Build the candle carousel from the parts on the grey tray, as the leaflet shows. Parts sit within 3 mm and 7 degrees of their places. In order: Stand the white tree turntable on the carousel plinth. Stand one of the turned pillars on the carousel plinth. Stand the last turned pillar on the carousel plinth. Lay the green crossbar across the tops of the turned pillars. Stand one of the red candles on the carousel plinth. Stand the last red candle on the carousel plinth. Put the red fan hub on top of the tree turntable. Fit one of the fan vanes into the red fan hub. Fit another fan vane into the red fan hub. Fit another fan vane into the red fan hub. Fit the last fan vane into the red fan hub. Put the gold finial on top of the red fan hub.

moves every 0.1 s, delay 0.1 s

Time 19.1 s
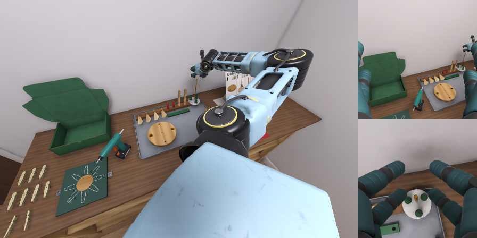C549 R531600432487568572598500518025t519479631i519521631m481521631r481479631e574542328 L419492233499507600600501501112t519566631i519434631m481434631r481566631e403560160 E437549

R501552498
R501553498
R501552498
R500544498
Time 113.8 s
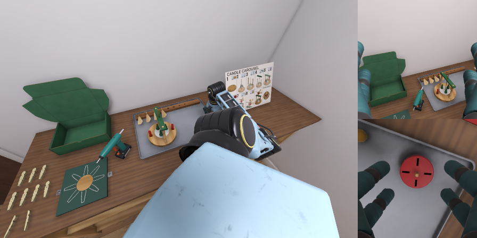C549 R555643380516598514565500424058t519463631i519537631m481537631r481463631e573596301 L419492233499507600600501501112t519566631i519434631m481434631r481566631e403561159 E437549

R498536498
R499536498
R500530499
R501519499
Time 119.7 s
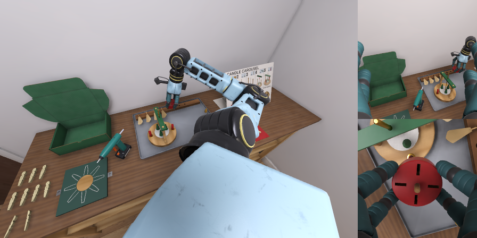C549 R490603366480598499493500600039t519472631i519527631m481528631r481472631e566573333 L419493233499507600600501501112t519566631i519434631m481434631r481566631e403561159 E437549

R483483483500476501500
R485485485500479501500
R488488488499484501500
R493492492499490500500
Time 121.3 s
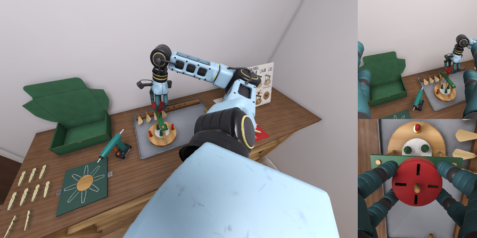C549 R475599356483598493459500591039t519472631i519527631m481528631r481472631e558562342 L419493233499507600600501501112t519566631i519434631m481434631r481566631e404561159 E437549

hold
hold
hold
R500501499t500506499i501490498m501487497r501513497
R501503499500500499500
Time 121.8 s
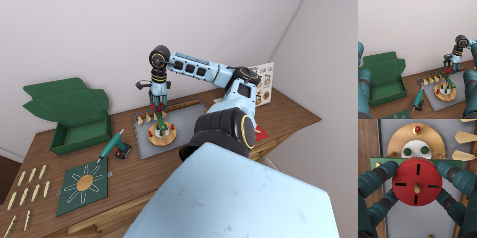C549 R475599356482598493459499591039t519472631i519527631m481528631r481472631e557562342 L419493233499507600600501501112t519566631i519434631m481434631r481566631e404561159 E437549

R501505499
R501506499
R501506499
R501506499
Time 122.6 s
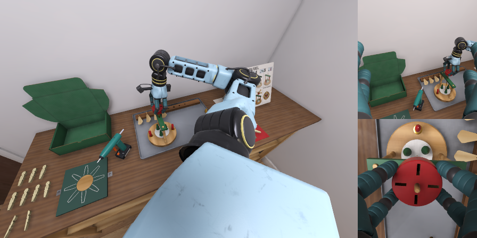C549 R475604356483598493459500591039t519472631i519527631m481528631r481472631e557562342 L419493233499507600600501501112t519566631i519434631m481434631r481566631e404561159 E437549

hold
R500500499
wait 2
Rt499506499i501490498m501488497r501512497
Rt500503500i501495500m501494499r501506499
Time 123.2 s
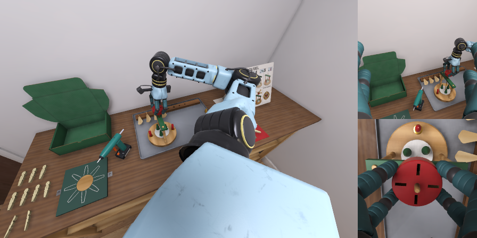C549 R475605356483598493459500591039t519472631i519527631m481528631r481472631e557562342 L419493233499507600600501501112t519566631i519434631m481434631r481566631e404561159 E437549

Rt500499500i500501500m500501500r500499500
Rt500498500i500502500m500502500r500498500
Rt500496500i500504500m500504500r500496500
Rt500494500i500507500m500506500r500494500
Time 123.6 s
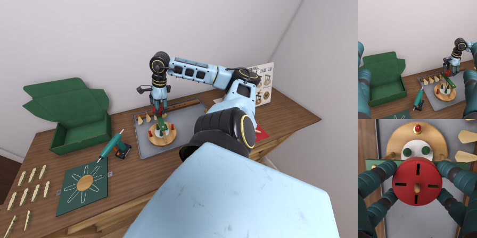C549 R475604356483598493459500591043t519470631i519529631m481530631r481470631e557562342 L419493233499507600600501501112t519566631i519434631m481434631r481566631e404561159 E437549

Rt500494500
Rt500497500i500504500
hold
R501493499
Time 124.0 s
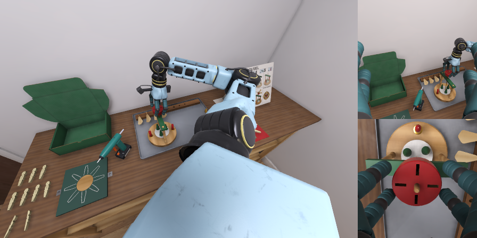C549 R475604356483598493459500591054t519465631i519535631m481535631r481465631e557562342 L419493233499507600600501501112t519566631i519434631m481434631r481566631e404561159 E437549

R501484499
R502472501501502501500
R503462505501505501500
R506466511501510501500
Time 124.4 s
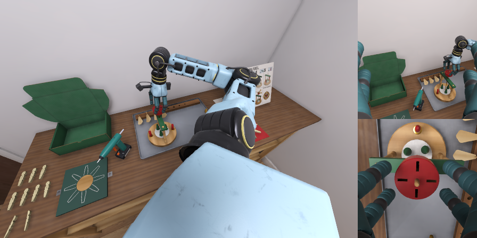C549 R475599356483598494460499592054t519465631i519535631m481535631r481464631e557562342 L419493233499507600600501501112t519566631i519434631m481434631r481566631e404561159 E437549

R509479517501516501500
R511494522501520502500
R512504525501522503500
R512508526501523503500e510508493
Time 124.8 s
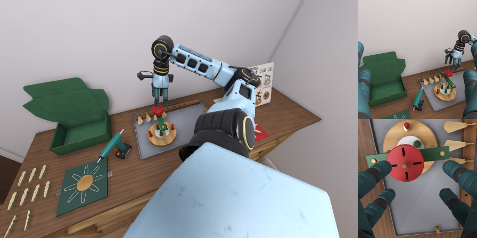C549 R477593361480598497476498597054t519465631i519535631m481535631r481464631e557562342 L419493233499507600600501501112t519566631i519434631m481434631r481566631e404561159 E437549

R512510526501523503500
R512510525502523502500
R511510525502523502500
R510508522502521502500
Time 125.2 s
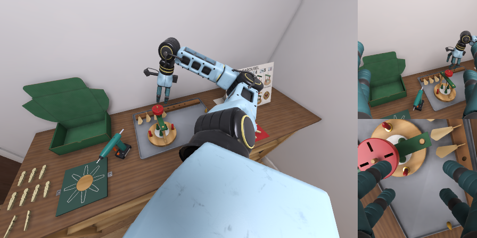C549 R481596370478597504501496600054t519465631i519535631m481535631r481464631e560565340 L419492233499507600600501501112t519566631i519434631m481434631r481566631e403560159 E437549

R509507518502517502500
R506504512501511501500
R504502506
hold
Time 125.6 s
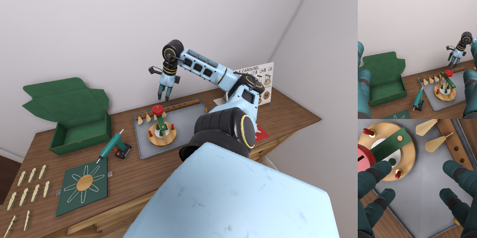C549 R483598376477597509519496598054t519465631i519535631m481535631r481464631e561567338 L419492233499507600600501501112t519566631i519434631m481434631r481566631e403560159 E437549

R501500500501501500500
R501499499
hold
hold
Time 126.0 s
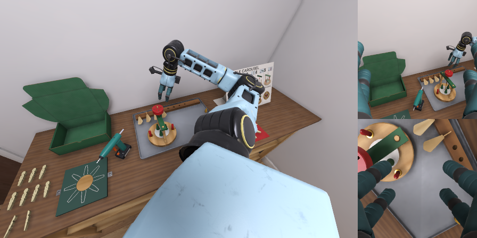C549 R483598377477597510520495598054t519465631i519535631m481535631r481464631e561567338 L419492233499507600600501501112t519566631i519434631m481434631r481566631e404560159 E437549

R501497499 L501498498
R500493499e500492500 L501493498e500494501
R500485499e500485500 L501485498e500486501
R500477498e500476500 L501477498e500478501
R501469498e499471501 L501470499e499471501
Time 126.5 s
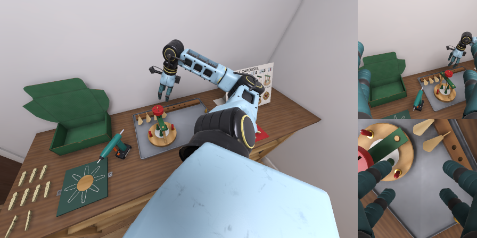C549 R483598377477597510520495598054t519465631i519535631m481535631r481464631e561567338 L419492233499507600600501501112t519566631i519434631m481434631r481566631e403560159 E437549

R501464498e499469502 L501465499e499466502
R501467499e499471502 L501467499e499468501
R501473499e499474501 L501472498e500473501
R501473499e499474501 L501473498e500474500
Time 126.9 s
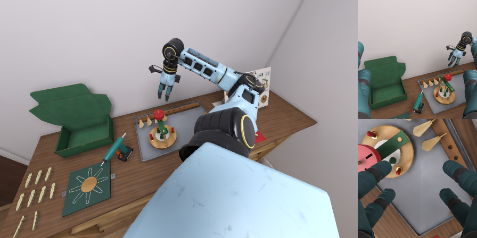C549 R483596376477597510520495598054t519465631i519535631m481535631r481464631e561566339 L419491233499507600600501501112t519566631i519434631m481434631r481566631e403559160 E437549

R501475499e499475500 L501475498e500476500
R501472499e499473501 L501473498e500474500
R501475499e499474500 L501476498e500476500
R500473499e499473500 L501474498e500474500
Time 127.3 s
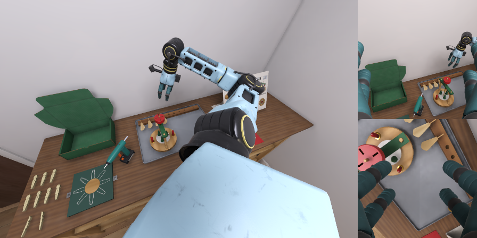C549 R483596376477597510520495598054t519465631i519535631m481535631r481464631e561566339 L419491233499507600600501501112t519566631i519434631m481434631r481566631e403558160 E437549

R500471499e499471500 L501472498e500472500
R500469499e499469501 L501469499e500470500
R501469499e500469500 L501470499e500470500
R501473498e501470500 L501473498e500474500
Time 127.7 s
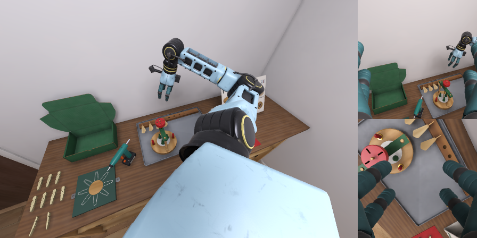C549 R483597377477597510520495598054t519465631i519535631m481535631r481464631e561567339 L419491233499507600600501501112t519566631i519434631m481434631r481566631e403559160 E437549

R501479498e501473499 L501479498e501480499
R501487498 L501487498
hold
hold
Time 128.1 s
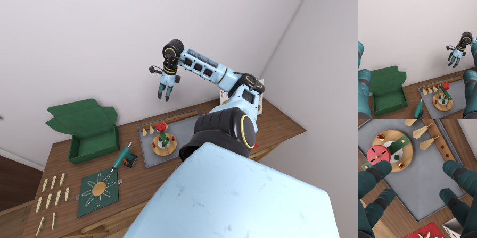C549 R483598376477597510520495598054t519465631i519535631m481535631r481464631e562567338 L419492233499507600600501501112t519566631i519434631m481434631r481566631e403560160 E437549

hold
R500498499
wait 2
L501499498
B504505509
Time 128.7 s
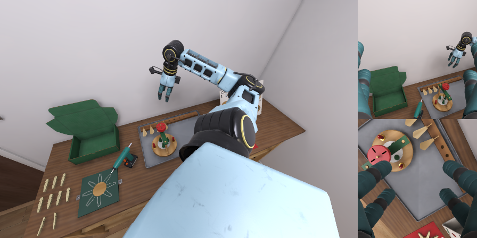C549 R483598376477597510520495598054t519465631i519535631m481535631r481464631e562567338 L419492233499507600600501501112t519566631i519434631m481434631r481566631e403560159 E437549

B511515525
B518525542
B521530549
B519528544
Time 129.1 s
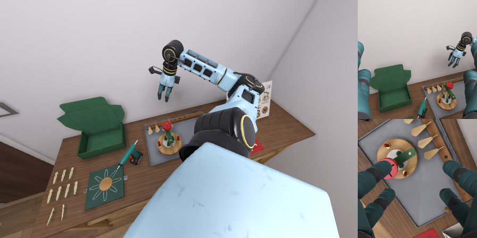C549 R482599376476597509520495598054t519465631i519535631m481535631r481464631e558567337 L419492233499508600600502501112t519566631i519434631m481434631r481566631e400561157 E437549

B513518529
hold
hold
hold
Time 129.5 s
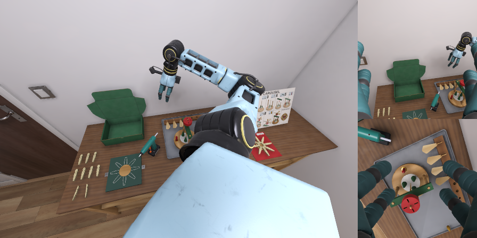C549 R485597377478597511520494598054t519465631i519535631m481535631r481464631e567567340 L420493233499507600600499501112t519566631i519434631m481434631r481566631e408560162 E438549

hold
hold
hold
hold
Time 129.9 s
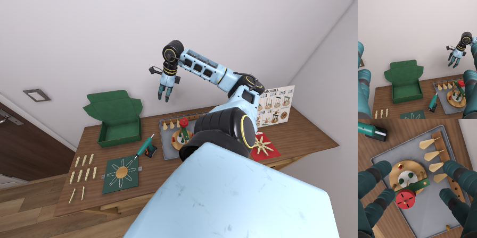C549 R482599376477597509520495598054t519465631i519535631m481535631r481464631e559567337 L419492233499508600600501501112t519566631i519434631m481434631r481566631e401560158 E437549

hold
hold
hold
hold
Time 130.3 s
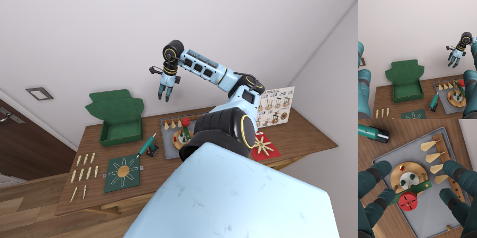C549 R484598376477597510520495598054t519465631i519535631m481535631r481464631e562567339 L419492233499507600600501501112t519566631i519434631m481434631r481566631e404560160 E438549

hold
hold
R501507501500503500500t500505500i500495500m500495500r500505500
R505516507501507501500t500512500i500488500m500488500r500512500
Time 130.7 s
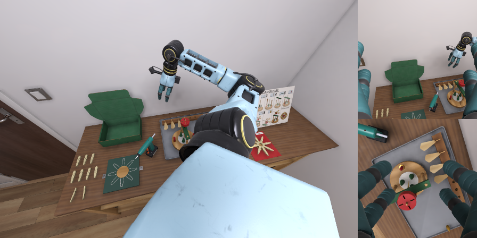C549 R483598376477597510520495598054t519465631i519535631m481535631r481464631e561567338 L419492233499507600600501501112t519566631i519434631m481434631r481566631e403560159 E437549

R509530514501513502500t500512500i500488500m500488500r500512500
R511540519501518503500t500512500i500488500m500488500r500512500
R512548523501521503500t500502500i500498499m500498500r500503499
R512552524502523503500t500504499i500493498m500493498r500508498
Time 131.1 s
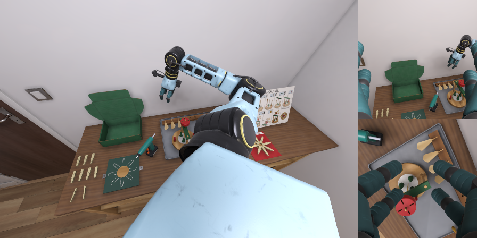C549 R485606380477597513531495595030t519478631i519524631m481524631r481476631e563569337 L419492233499507600600501501112t519566631i519434631m481434631r481566631e403560160 E437549

R512555525502524503500t500504500i500495500m500496500r500505500
R513555525502524503500i500496500
R513555525502524503500i500497501m500497501r500502501
R513555525502524503500t500502499i500496499m500496499r500504499e495499504
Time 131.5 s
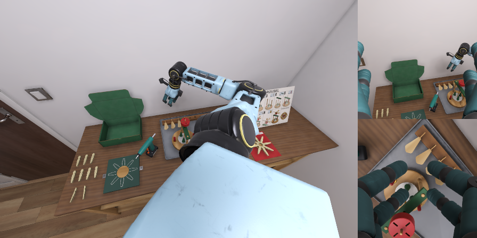C549 R488623388478596519554495584020t519482631i519518631m481519631r481482631e564572335 L419492233499507600600501501112t519566631i519434631m481434631r481566631e403560160 E437549

R513555526502524503500t499500500i500501500m500500501r500501500e491496508
R513555526502524503500i500500501m500499500
R513555526502524503500t500500501i500500501
R513554526503524503500e478502513
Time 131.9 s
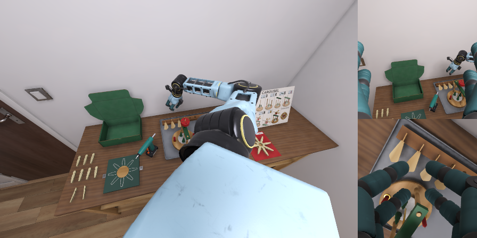C549 R492640397481595525574496568018t518483631i519517631m481517631r481484631e561571337 L419492233499507600600501501112t519566631i519434631m481434631r481566631e403560159 E437549

R514553528503525503500e477518507
R514552528503525503500e475536499
R513552527503524503500
R510551524502522503500
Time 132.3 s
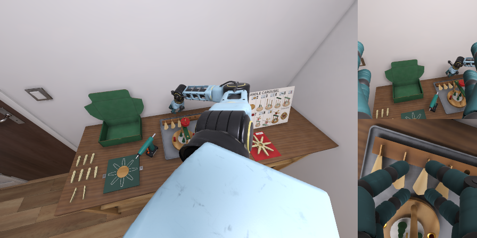C549 R497658406486594532589498546016t519484631i519516631m481516631r481484631e555575340 L419492233499507600600501501112t519566631i519434631m481434631r481566631e404560159 E437549

R507544519502519502500
R505535514502515502500
R503522508
R502511504501505500500
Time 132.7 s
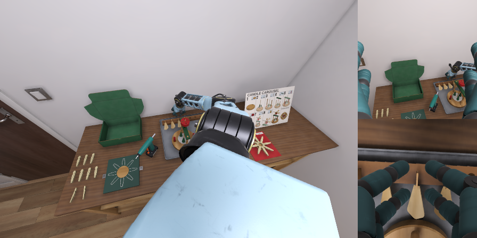C549 R500673413491593535597500525016t519484631i519516631m481516631r481484631e545588337 L419492233499507600600501501112t519566631i519434631m481434631r481566631e403560159 E437549

hold
hold
hold
hold
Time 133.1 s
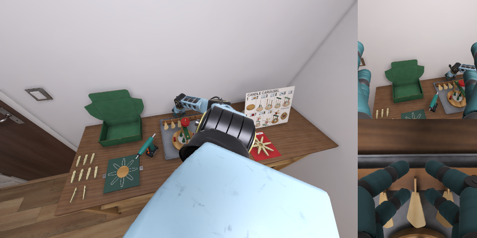C549 R500676414492593536598500521016t519484631i519516631m481516631r481484631e542590337 L419492233499507600600501501112t519566631i519434631m481434631r481566631e404560159 E437549

R498505498
R497511498501500501500
R497520498
R498526499
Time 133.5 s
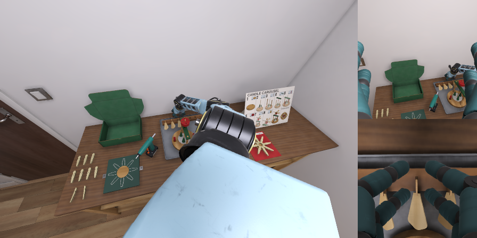C549 R500678414492593537598500521016t519484631i519516631m481516631r481484631e541591337 L419492233499507600600501501112t519566631i519434631m481434631r481566631e403560159 E437549

R499526499
R499522498
R500514498
hold
